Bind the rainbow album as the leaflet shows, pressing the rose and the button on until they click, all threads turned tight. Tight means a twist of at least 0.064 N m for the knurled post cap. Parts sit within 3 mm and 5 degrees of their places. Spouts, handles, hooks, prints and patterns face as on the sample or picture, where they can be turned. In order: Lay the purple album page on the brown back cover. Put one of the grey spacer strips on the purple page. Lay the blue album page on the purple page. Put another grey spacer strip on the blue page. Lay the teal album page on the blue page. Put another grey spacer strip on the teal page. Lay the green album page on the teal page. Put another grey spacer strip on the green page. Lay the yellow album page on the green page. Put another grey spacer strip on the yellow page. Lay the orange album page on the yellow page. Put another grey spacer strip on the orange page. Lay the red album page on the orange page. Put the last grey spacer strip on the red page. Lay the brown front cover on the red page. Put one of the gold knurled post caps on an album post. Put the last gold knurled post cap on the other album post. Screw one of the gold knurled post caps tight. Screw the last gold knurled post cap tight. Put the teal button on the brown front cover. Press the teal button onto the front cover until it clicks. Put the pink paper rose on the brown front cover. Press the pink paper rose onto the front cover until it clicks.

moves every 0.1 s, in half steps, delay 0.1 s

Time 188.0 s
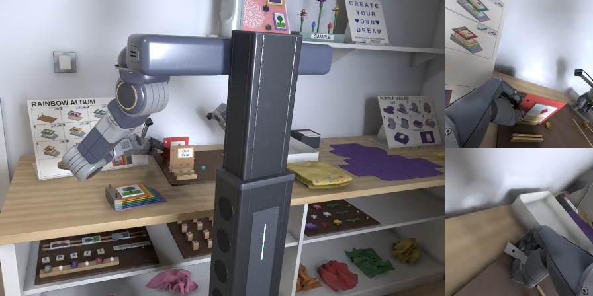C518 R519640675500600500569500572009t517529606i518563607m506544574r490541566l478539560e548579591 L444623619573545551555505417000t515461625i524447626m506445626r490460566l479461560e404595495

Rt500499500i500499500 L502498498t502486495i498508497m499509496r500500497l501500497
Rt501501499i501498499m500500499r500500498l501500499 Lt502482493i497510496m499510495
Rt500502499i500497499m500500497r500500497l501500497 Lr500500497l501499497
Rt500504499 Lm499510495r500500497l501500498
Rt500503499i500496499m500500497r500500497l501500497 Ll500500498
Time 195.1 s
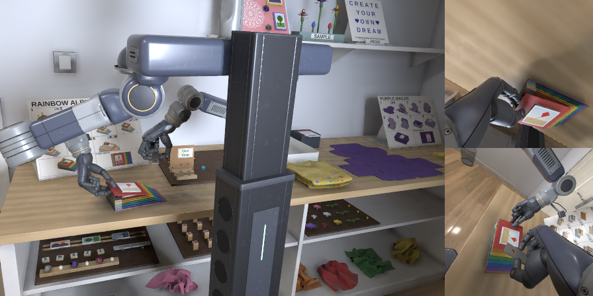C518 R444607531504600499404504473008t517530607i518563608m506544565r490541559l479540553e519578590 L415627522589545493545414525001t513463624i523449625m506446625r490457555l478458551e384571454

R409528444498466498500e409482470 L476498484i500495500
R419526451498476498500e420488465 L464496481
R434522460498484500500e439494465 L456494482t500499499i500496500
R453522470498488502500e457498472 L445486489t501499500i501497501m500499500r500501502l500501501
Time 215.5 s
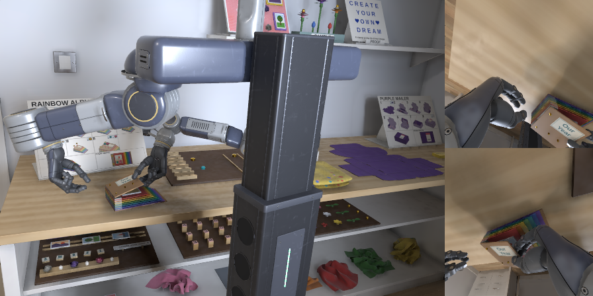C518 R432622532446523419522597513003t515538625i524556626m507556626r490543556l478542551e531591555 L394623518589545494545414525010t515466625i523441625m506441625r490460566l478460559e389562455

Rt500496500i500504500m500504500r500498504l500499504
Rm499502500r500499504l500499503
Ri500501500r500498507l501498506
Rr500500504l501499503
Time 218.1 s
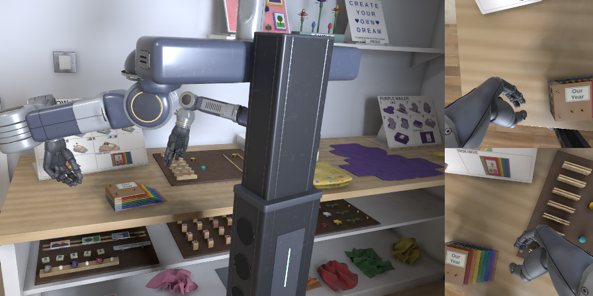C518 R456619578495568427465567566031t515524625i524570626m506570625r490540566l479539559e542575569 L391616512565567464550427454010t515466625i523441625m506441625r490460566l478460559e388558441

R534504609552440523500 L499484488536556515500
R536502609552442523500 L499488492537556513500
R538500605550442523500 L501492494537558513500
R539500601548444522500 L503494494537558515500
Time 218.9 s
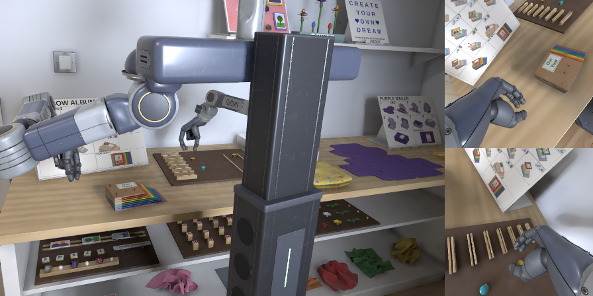C518 R472621624503600491407506537031t515524625i524570626m506570625r490540566l479539559e554572571 L389614510515596476492477403010t515466625i523441625m506441625r490460566l478460559e395567422

R517518535517482508500 L507498489533550513500e526530472
R510528517509490505500 L505498491527542510500
R505530506504496502500 L505498493521536508500
R500518500 L505500493517528507500
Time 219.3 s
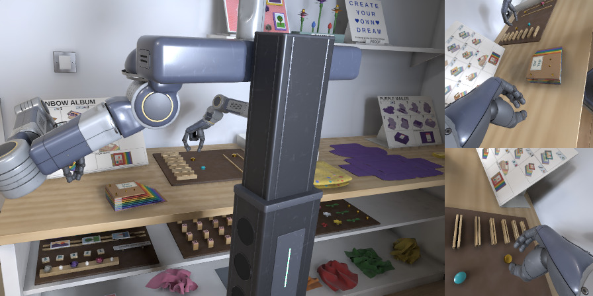C518 R474626630500600499404500529031t515524625i524570626m506570625r490540566l479539559e553575570 L390614509502600494461495408010t515466625i523441625m506441625r490460566l478460559e400573417

R502504498 L506500495514520505500
L504498496508512503500
hold
hold
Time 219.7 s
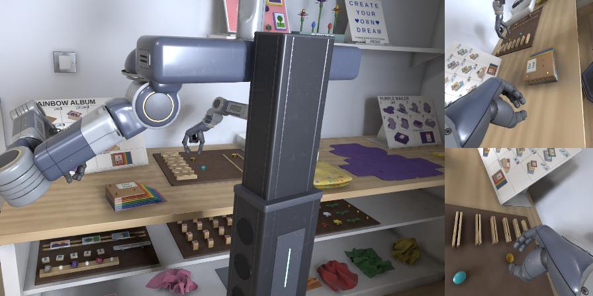C518 R474627630500600500404500529031t515524625i524570626m506570625r490540566l479539559e554575569 L390614508499600501451500413010t515466625i523441625m506441625r490460566l478460559e402575416

L502500500
hold
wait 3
R500498498
hold
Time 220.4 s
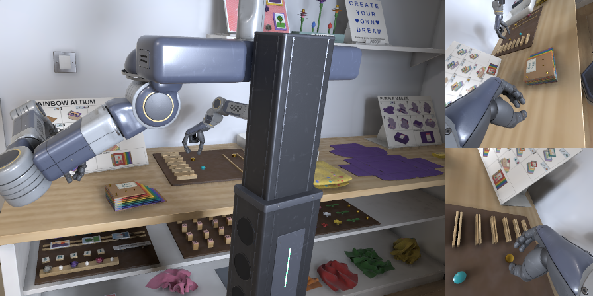C518 R474627629500600500404500529031t515524625i524570626m506570625r490540566l479539559e553575569 L390614508500600500452500413010t515466625i523441625m506441625r490460566l478460559e402575416

hold
hold
R504518498500498500500
R504536498
R502538498
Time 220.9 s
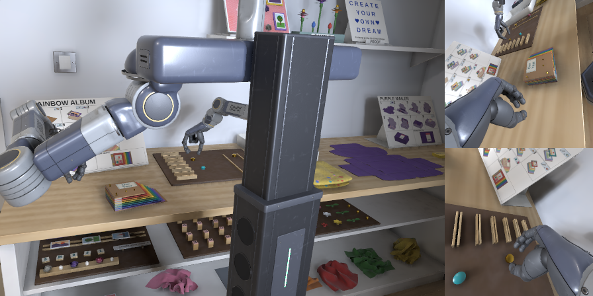C518 R474630629500600500404500528031t515524625i524570626m506570625r490540566l479539559e552577569 L390614508500600500452500413010t515466625i523441625m506441625r490460566l478460559e402575416

R502528498
R502514498
R502504498
hold
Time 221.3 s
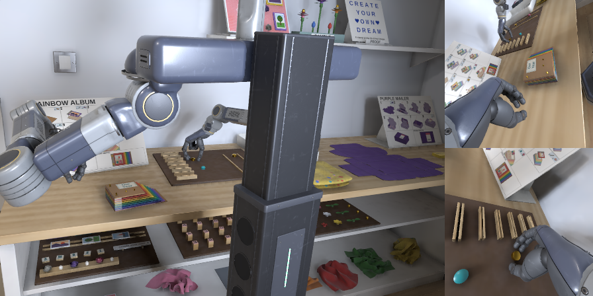C518 R474635629500600500404500528031t515524625i524570626m506570625r490540566l479539559e551578568 L390614508500600500452500413010t515466625i523441625m506441625r490460566l478460559e402575416

hold
Rt500506500i500495500m500496500
Rt500507500i500494500m500495500
Ri500494500m500495500
Rt500506500i500494500m500495500
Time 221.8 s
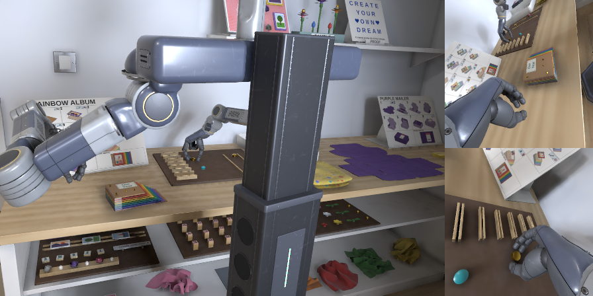C518 R474635629500600500404500528023t515527625i524565626m506566625r490540566l479539559e551578568 L390614508500600500452500413010t515466625i523441625m506441625r490460566l478460559e402575416

Rt500506500i500494500m500495500
Rt500506500i500493500m500495500
Rt500505499i500493499m500495500
Ri499497499m500499499
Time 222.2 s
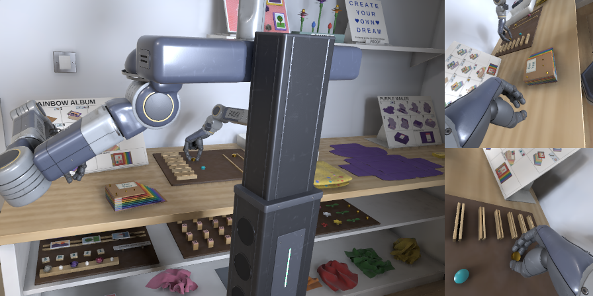C518 R474635629500600500404500528015t515530626i524559626m506561626r490540566l479539559e551578568 L390614508500600500452500413010t515466625i523441625m506441625r490460566l478460559e402575416

Rt500510497i499497498m500498498r500500499l500500499
Rt501515496i498496498m500496498r500500497l500500497
Rt501516495i499494498m499495498
Rt501514496r500500497
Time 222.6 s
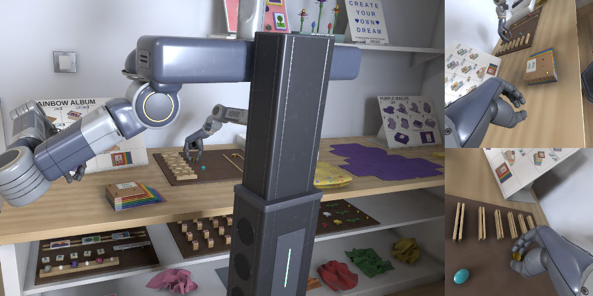C518 R474635629500600499404500528013t515532625i524559625m507561625r490540564l479539557e551578568 L390614508500600500452500413010t515466625i523441625m506441625r490460566l478460559e402575416

R502498498i499493498r500500497l501501498
R502484498m500494498l501501498
R499466494r500500497l501501498
R490464483l500500498
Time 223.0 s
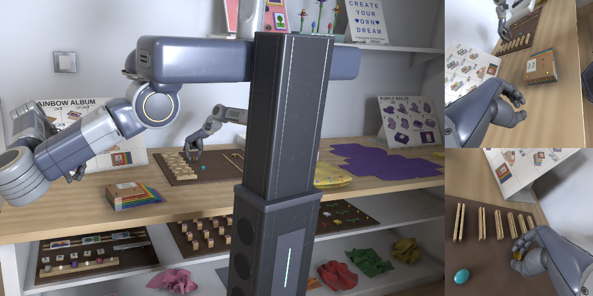C518 R474633629500600499404500528012t515533624i524559626m506561625r490540561l479540555e552578568 L390614508500600500452500413010t515466625i523441625m506441625r490460566l478460559e402575416

R483472465500498500500r500501497l500500498
R473480450500496500500e510502499
R464484439500496500500r500501498l500501498e508504497
R455482422500496500500e499508494
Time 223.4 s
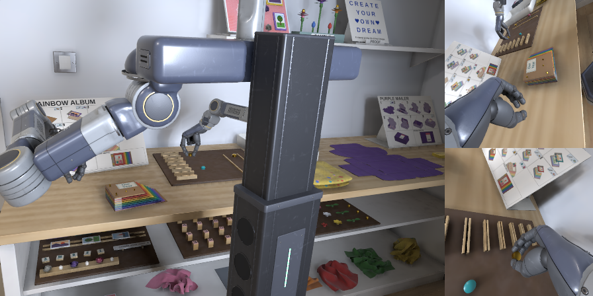C518 R470628623500600500404500527012t515533624i524559626m506561625r490541558l479540553e554578568 L390614508500600500452500412010t515466625i523441625m506441625r490460566l478460559e402575416

R447480408500494500500e493510495
R443480401500494500500r500501499e488508497
R441480399500494500500e478504498
R441480399500492500500e470502499
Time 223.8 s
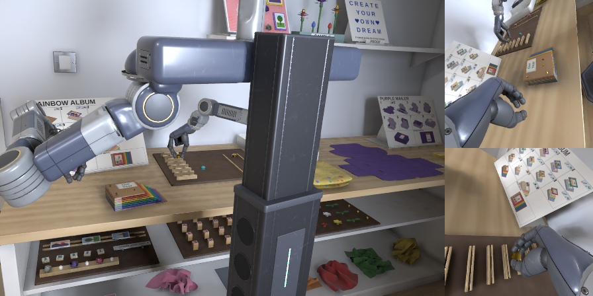C518 R458624603500600500403500523012t515533624i524559626m506561625r490541557l478541551e554580567 L390614508500600500452500412010t515466625i523441625m506441625r490460566l478460559e402575416

R441484399498490500500r499501499e464500499
R441488399498488500500e458500500
R441490399500486502500e452498498
R443488399500488502500
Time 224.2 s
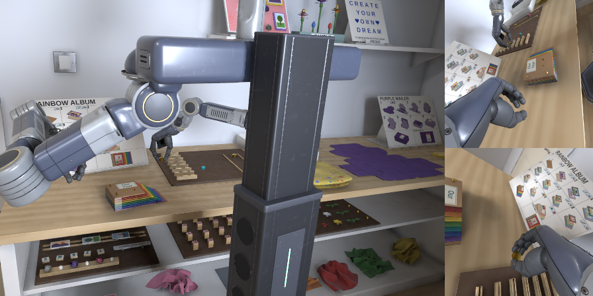C518 R442620578500600500401500514012t515533624i524559626m506561625r490542556l478541551e543580567 L390614508500600500452500412010t515466625i523441625m506441625r490460566l478460559e402575416

R443486399500490500500
R443484399500492500500
R443484401500494500500e433488488
R445484403500494502500e430484486
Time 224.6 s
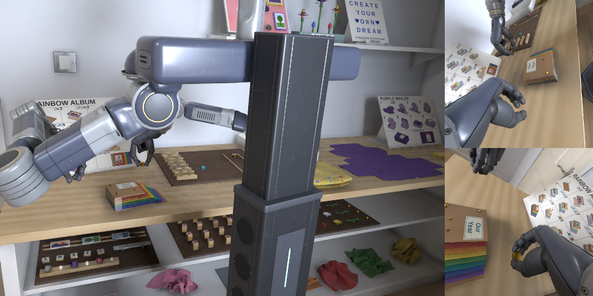C518 R429617556500600500400500507012t515533624i524559626m506561625r490542556l478541551e529578565 L390614508500600500452500413010t515466625i523441625m506441625r490460566l478460559e402575416

R449484406500494502500e432486480
R456486416e438486478
R461488429500498500500
R471496446500498500500
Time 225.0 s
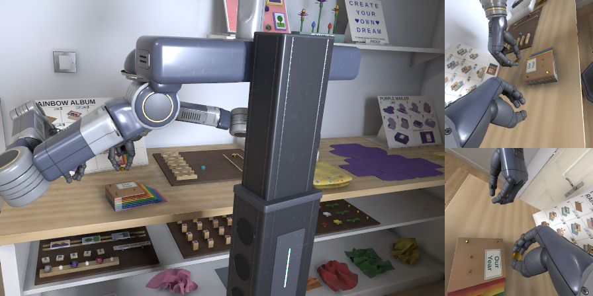C518 R418615538500600500400500504012t515533624i524559626m506561625r490542556l478541551e518576561 L390614508500600500452500413010t515466625i523441625m506441625r490460566l478460559e402575416

R480506460498498502500
R488518477t502512496i498493497m500494497r500501500
R497524490500498500500
R502516496
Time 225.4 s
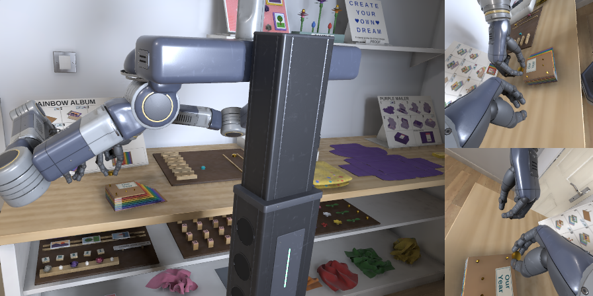C518 R412617529500600500400500502012t515533624i524559625m506560625r490543556l478541551e511576557 L390614508500600500452500413010t515466625i523441625m506441625r490460566l478460559e402575416

hold
hold
hold
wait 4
R502514500
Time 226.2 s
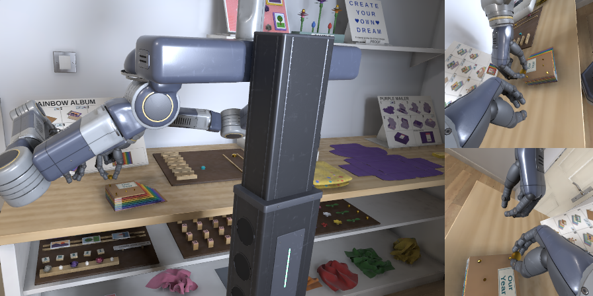C518 R412618528500600500400500502012t515532624i524559625m506560625r490543556l478541551e511577557 L390614508500600500452500413010t515466625i523441625m506441625r490460566l478460559e402575416

R500526498502502500500
R500520498
R502510498
R504506500
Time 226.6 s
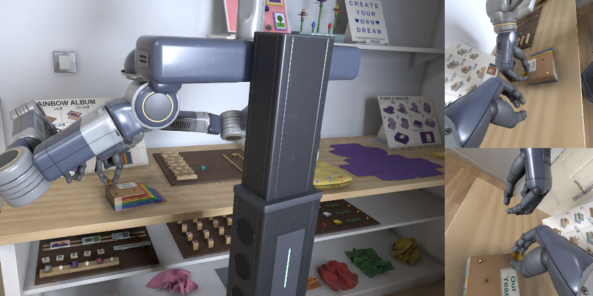C518 R412622528500600500400500503012t516532624i524559625m506560625r490543556l478541551e511578555 L390614508500600500452500413010t515466625i523441625m506441625r490460566l478460559e402575416

R504506500t500512497i499493498
R502506500
R502504500
hold
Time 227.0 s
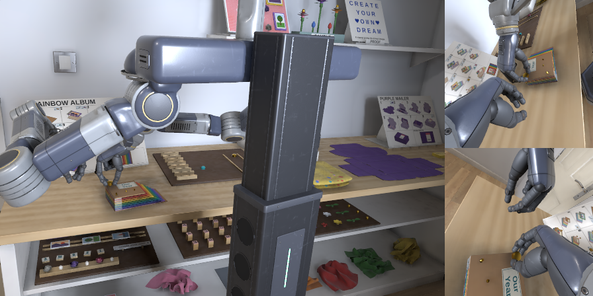C518 R412624528500600500400500503012t515532625i524558625m506560625r490543556l478541551e512579555 L390614508500600500452500413010t515466625i523441625m506441625r490460566l478460559e402575416

hold
Rt500507498i499497499m500497499
Rt500499500i500499500m500499500
R502496500t500498500i500501500m500501500
R502494500t500497500i500503500m500503500
R504478500t500497500i500504500m500504500e497488508
R506460501t500493500i500510500m500509500r500499502l500499501e497480512
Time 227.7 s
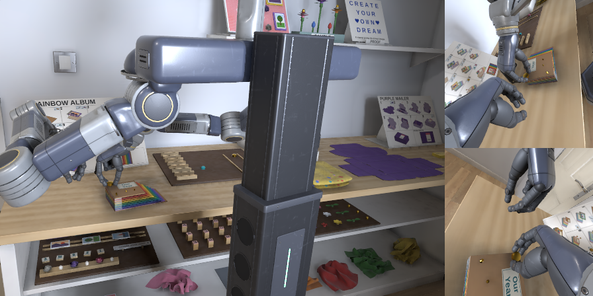C518 R412623528500600500400500503018t515529625i524561625m506562625r490543556l478541551e511578556 L390614508500600500452500413010t515466625i523441625m506441625r490460566l478460559e402575416

R513462511500502500500t500494500m500507500r500500504l500499504e505484514
R522470522t500496500r500499504l500499503
R540484543500506500500i499502500r500497504l501499505
R556496563500508500500r500498504l501499504
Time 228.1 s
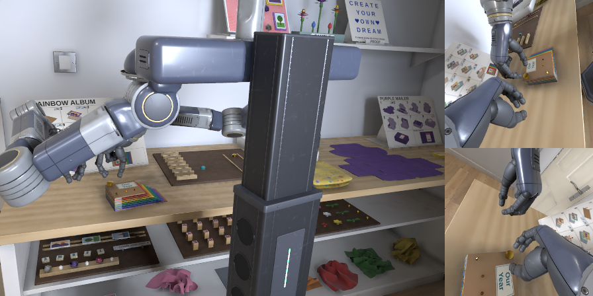C518 R415616532500600501400500504032t515523625i524570625m506570625r490542560l478540555e516576560 L390614508500600500452500413010t515466625i523441625m506441625r490460566l478460559e402575416

R567502576500510500500r500499504l501499504e573516527
R572502582500510500500t500501500r500501503e579512525
R576502585500512500500r500500502e582512519
R576502589500512500500r500500502l500500501e583512512
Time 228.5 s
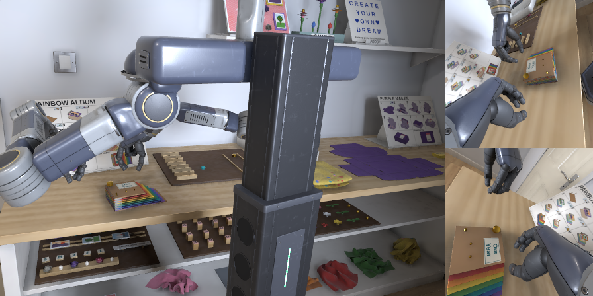C518 R430616550500600501401500512032t515523625i523570625m506570625r490541565l479539559e534580565 L390614508500600500452500413010t515466625i523441625m506441625r490460566l478460559e402575416

R577504591500512500500e579510509
R577504593500514500500e575508503
R577504593500516498500e570506500
R577502593500518498500e564504496
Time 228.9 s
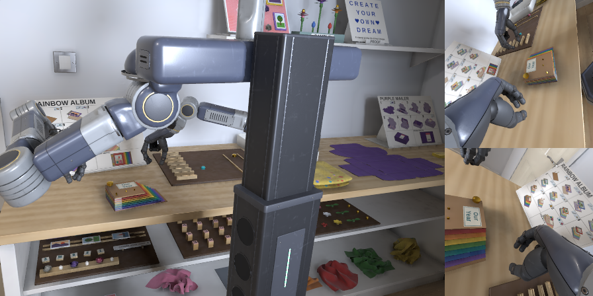C518 R447618570500600500403499523031t515524625i523570625m506570625r490540566l478539560e551582566 L390614508500600500452500412010t515466625i523441625m506441625r490460566l478460559e402575416

R575504596500520500500e558502495
R571506596500522500500e550500493
R569506598500526500500e539498492
R569506598500530500500e533498493
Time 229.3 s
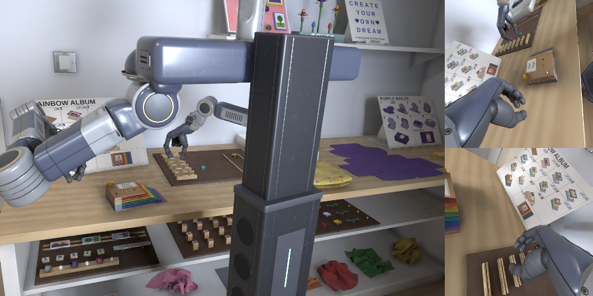C518 R461619589500600500407500536031t515524625i523570625m506570625r490540566l478539560e561583564 L390614508500600500452500412010t515466625i523441625m506441625r490460566l478460559e402575416

R573506596500528500500e532496495
R579504591502524500500e532494495
R584500587502520500500e532492495
R586500584500516500500e528492497
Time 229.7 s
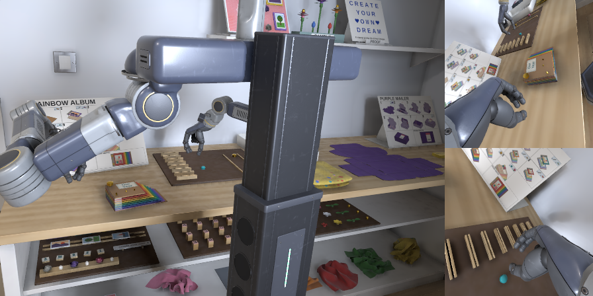C518 R480620613500600500417500556031t515524625i523570625m506570625r490540566l478539560e571582562 L390614508500600500452500413010t515466625i523441625m506441625r490460566l478460559e402575416

R586502583500516500500e522490500
R586500583500516500500e518486502
R586498581500514500500e514482505
R583500577502512500500
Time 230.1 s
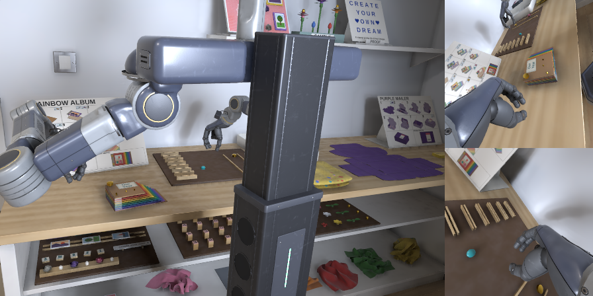C518 R499620632499600500424500566031t515524625i523570625m506570625r490540566l478539560e576579562 L390614508500600500452500413010t515466625i523441625m506441625r490460566l478460559e402575416

R579500571502510500500
R572502562500510500500
R555508549500508500500
R539520535502506498500
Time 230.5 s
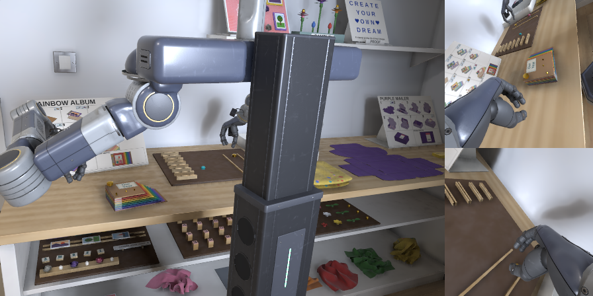C518 R514621646499600500429500571031t515524625i523570625m506570625r490540566l478539560e576576564 L390614508500600500452500413010t515466625i523441625m506441625r490460566l478460559e402575416

R522528518
R511528505
R504516500
hold
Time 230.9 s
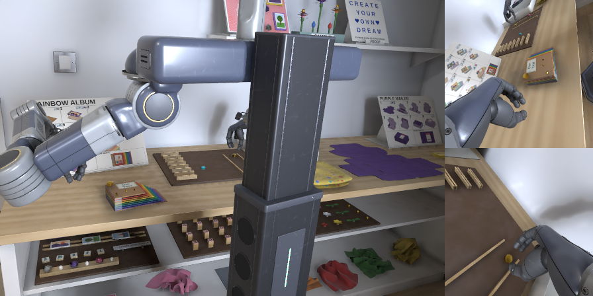C518 R520626651500600500431500573031t515524625i523570625m506570625r490540566l478539560e574577564 L390614508500600500452500413010t515466625i523441625m506441625r490460566l478460559e402575416

R500498498
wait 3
R500498498
R500498496
hold
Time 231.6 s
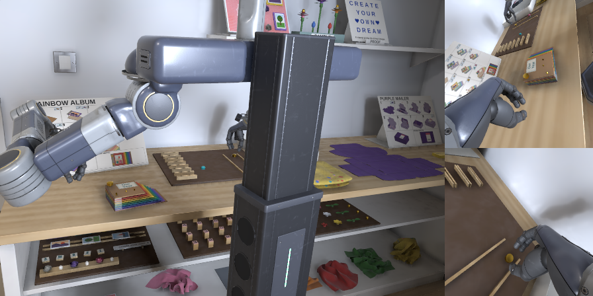C518 R520627651500600500431500573031t515524625i523570625m506570625r490540566l478539560e574577564 L390614508500600500452500413010t515466625i523441625m506441625r490460566l478460559e402575416

hold
hold
R500516498500500502500e496500502
R500534498
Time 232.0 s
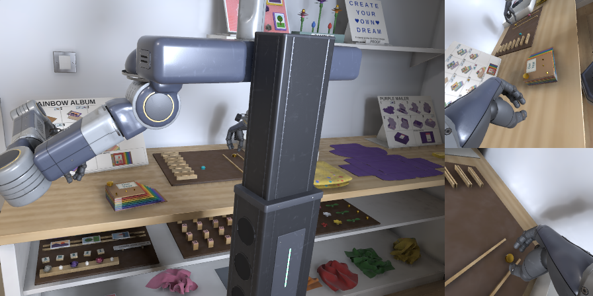C518 R520628651500600500431500573031t515524625i523570625m506570625r490540566l478539560e574577564 L390614508500600500452500413010t515466625i523441625m506441625r490460566l478460559e402575416

R502536498
R500528498
R502516498
hold
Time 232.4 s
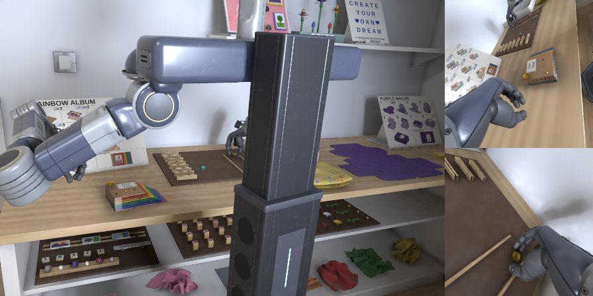C518 R520635651500600500431499573031t515524625i523570625m506570625r490540566l478539560e573579563 L390614508500600500452500413010t515466625i523441625m506441625r490460566l478460559e402575416

hold
hold
Rt500506500i500495500m500496501
Rm500496500
Rt500507500i500495500m500495500
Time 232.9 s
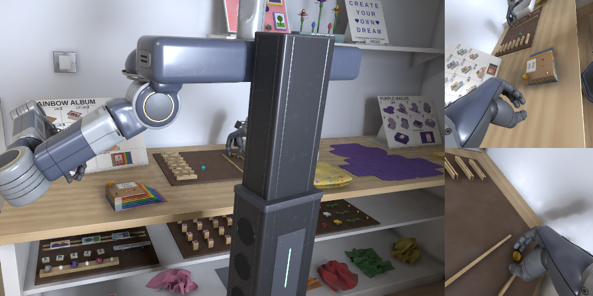C518 R520635651500600500431500573028t515525625i523568626m506568626r490540566l478539560e573579563 L390614508500600500452500413010t515466625i523441625m506441625r490460566l478460559e402575416

Rt500507500i500494500m500494500
Rt500507499i500495500
Rt500508499i500494500m500495500
Rt500503499i500494500m500494500
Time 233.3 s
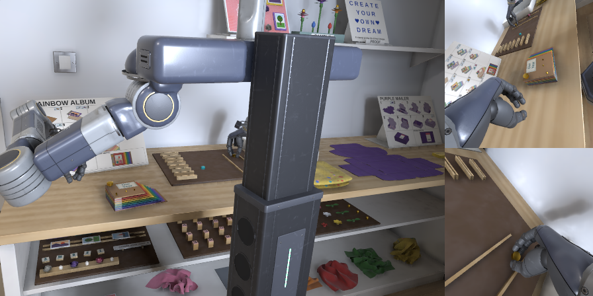C518 R520635651500600500431500573015t515531625i524561626m506562626r490540566l478539560e573579563 L390614508500600500452500413010t515466625i523441625m506441625r490460566l478460559e402575416

Rt501505499i500498499m500498499
Rt501509497i499497498m500497498r500500498l501500498
Rt501514496i499496498m500496497r500500497l501500497
Rt501514496i499495498
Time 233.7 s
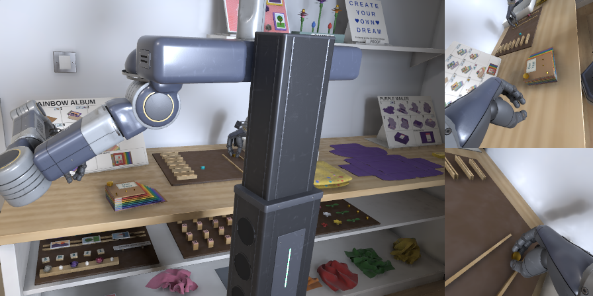C518 R520635651500600500431500573013t515532624i524560625m506561625r490540564l479539558e573579563 L390614508500600500452500413010t515466625i523441625m506441625r490460566l478460559e402575416

Ri499494498m500495498r500500497l501500497
R500490498r500500497
R498474496l501500498
R491464487500498500500r500500497l500500498
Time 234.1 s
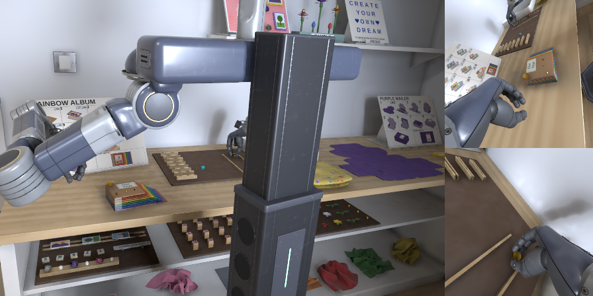C518 R519634651500600500431500573012t515533624i524560625m506561625r490540561l479539555e573579563 L390614508500600500452500413010t515466625i523441625m506441625r490460566l478460559e402575416

R481468470498496500500
R467476451500494500500r500501497l500500498
R454480438500494500500e517512484
R445480425500492500500e515512485
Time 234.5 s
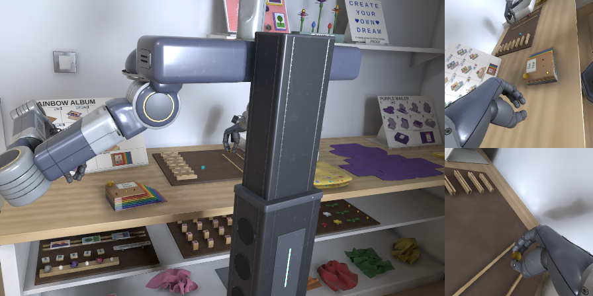C518 R514627643500600500429500570012t515533624i524560625m506561625r490541558l479539553e576580561 L390614508500600500452500413010t515466625i523441625m506441625r490460566l478460559e402575416

R436482412500490500500r500501498l500501499e510516483
R431480404498488500500e503516486
R431480402498488500500e495516490
R431480404500488500500r499501499l500501499e491514495
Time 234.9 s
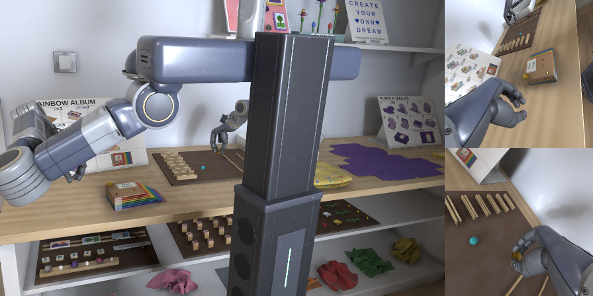C518 R499623623500600500424500565012t515533624i524560625m506561625r490542557l478540552e578583558 L390614508500600500452500413010t515466625i523441625m506441625r490460566l478460559e402575416

R429482402500486500500e484510499
R429482402498484500500e478508504
R431484402498484500500e472508507
R433488402500480500500e470508507
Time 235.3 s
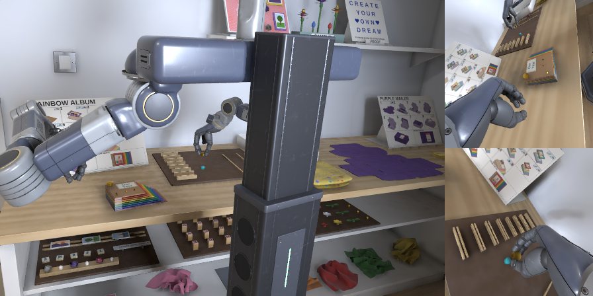C518 R481619599500600500416500555012t515533624i524560625m506561625r490542556l478541551e574586557 L390614508500600500452500413010t515466625i523441625m506441625r490460566l478460559e402575416

R433494400500476502500e467504509
R434496398500474502500
R434496398500476500500
R435496400498480500500
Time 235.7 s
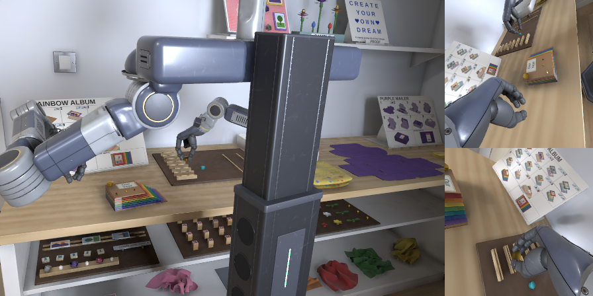C518 R466618577500600501408500538012t515533624i524560625m506561625r490542556l478541551e565588559 L390614508500600500452500413010t515466625i523441625m506441625r490460566l478460559e402575416

R435494400498482500500e439498514
R435492400500484500500e433494514
R435492400500486502500e425494509
R435490400500488502500e418494504
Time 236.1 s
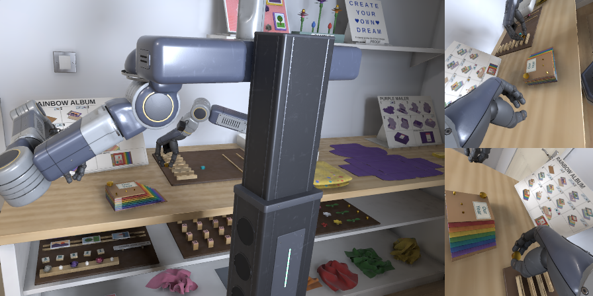C518 R450617554500600500404500526012t515533624i524560625m506561625r490542556l478541551e550587562 L390614508500600500452500413010t515466625i523441625m506441625r490460566l478460559e402575416

R435490400500488500500e411492498
R435490402500490500500e407488492
R435490404500490502500e408486486
R439490407500490502500e412484482
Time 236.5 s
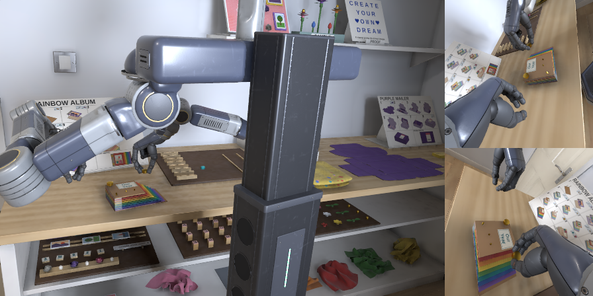C518 R435615532500600500402500518012t515533624i524560625m506561625r490542556l478541551e529584560 L390614508500600500452500413010t515466625i523441625m506441625r490460566l478460559e402575416

R444490415500490502500e418482477
R453494426498492502500e431486472
R462504441498494500500e449492475
R474514460e468498479
